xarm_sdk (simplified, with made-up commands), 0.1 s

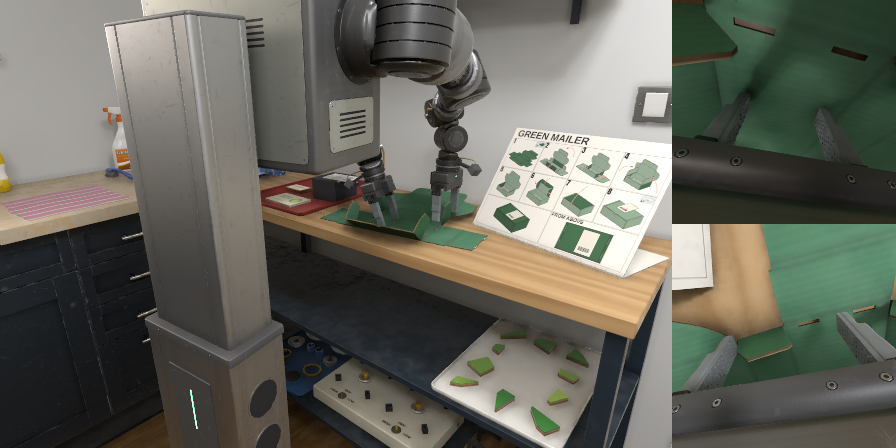R 629 -102 45, -5 0 -100, -100 3 5, 110. L 566 46 17, 0 -35 -94, 100 0 0, 73. Base. Camera -510 -540 429, 77 55 -33, 58 -82 -3
right.set_servo_cartesian([628.8, -102.0, 45.1, 177.2, -0.2, -91.6])
right.set_gripper_position(850)
left.set_servo_cartesian([566.5, 45.8, 17.3, 180.0, 20.7, 89.9])
left.set_gripper_position(563)
base.move(0.0, 0.0, 0.0)

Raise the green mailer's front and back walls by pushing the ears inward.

right.set_servo_cartesian([615.5, -101.5, 61.9, 174.9, 0.0, -91.6])
right.set_gripper_position(847)
left.set_servo_cartesian([565.4, 46.4, 6.2, 180.0, 20.3, 89.8])
left.set_gripper_position(566)
